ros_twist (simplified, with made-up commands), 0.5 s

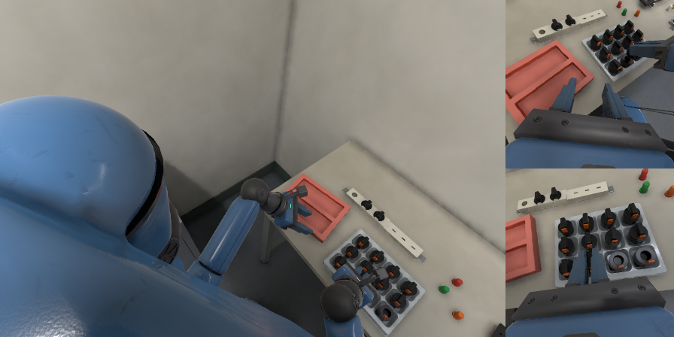R 417 -97 852, 69 -19 -70, -27 -96 0, 12. L 438 108 897, 39 -62 -68, -85 -53 0, 49. Base. Camera 88 45 1603, 47 37 -80, 62 -78 0

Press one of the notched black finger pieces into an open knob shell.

right_twist: {linear: {x: 0.000, y: -0.001, z: -0.011}, angular: {x: 0.00, y: 0.00, z: 0.00}}
right_gripper: {position: 0.000}
left_twist: {linear: {x: 0.000, y: 0.000, z: 0.000}, angular: {x: 0.00, y: 0.00, z: 0.00}}
left_gripper: {position: 0.049}
cmd_vel: {linear: {x: 0.000, y: 0.000}, angular: {z: 0.000}}
